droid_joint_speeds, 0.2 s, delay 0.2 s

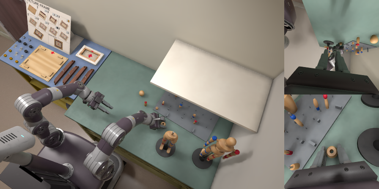R joints 9 2 44 95 -78 30 -65, 480 -368 21, 37 -56 -74, -83 -56 1, 37. L joints -13 5 -1 127 -110 -57 61, 351 -56 169, 5 -82 -58, 100 6 0, 25. Torso joints 529. Base. Camera 56 -439 1284, 39 21 -90, 49 -87 0

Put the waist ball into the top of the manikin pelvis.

[0.01, -0.02, -0.13, 0.07, 0.14, 0.00, -0.17, 0.73, 0.00, 0.00, 0.00, 0.00, 0.00, 0.00, 0.00, 0.73, 0.000, 0.000, 0.000, 0.00]
